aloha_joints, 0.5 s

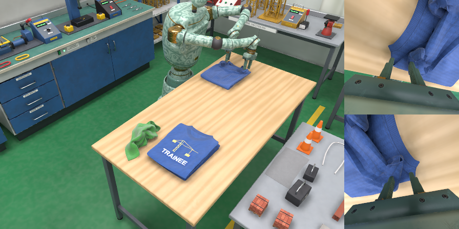R joints 97 -15 -89 38 118 -119 -67, 589 36 845, -2 -20 -98, 33 92 -19, 40. L joints 115 32 -113 123 110 -69 115, 406 71 845, -2 -20 -98, 13 -97 20, 40. Torso joints 222. Base. Camera 1237 -1895 2033, -44 62 -65, 82 57 -1
[2.008, 0.554, -1.973, 2.152, 1.912, -1.212, 2.015, 0.36, 1.695, -0.255, -1.553, 0.667, 2.065, -2.079, -1.176, 0.37, 0.222, 0.000, 0.000, 0.000]

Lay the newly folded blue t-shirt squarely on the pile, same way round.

[2.089, 0.547, -1.960, 2.163, 2.020, -1.294, 1.950, 0.36, 1.725, -0.220, -1.502, 0.744, 2.090, -2.091, -1.224, 0.37, 0.222, 0.000, 0.000, 0.000]
